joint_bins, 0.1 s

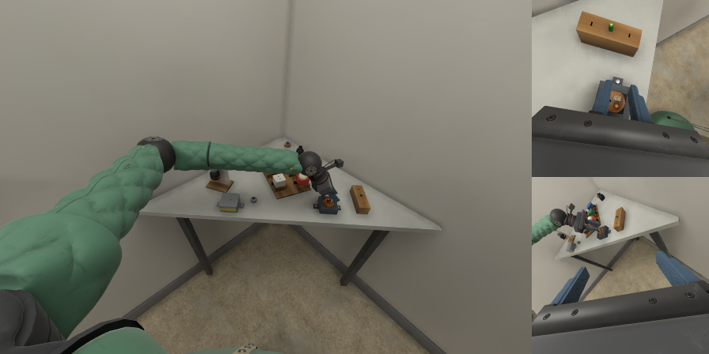R joints -24 32 58 134 -82 87 -6, 419 -552 1108, 65 56 -51, 36 -82 -44, 110. L joints 73 26 -93 103 -105 45 -4, 712 -157 930, 9 -61 -78, -99 -16 0, 28. Torso joints 762. Base. Camera 141 13 1527, 72 15 -68, 20 -98 0

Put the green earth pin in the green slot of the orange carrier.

128 128 128 128 128 128 128 255 128 120 130 123 116 131 150 64 128 128 128 128
